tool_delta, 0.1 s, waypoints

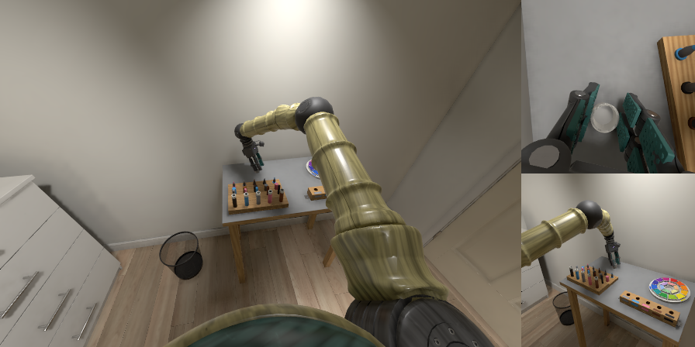R -14 620 857, 37 92 -10, -25 -1 -97, 36. Camera 666, 0 62 78, 100 0 0

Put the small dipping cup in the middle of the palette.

R505499490500500500492
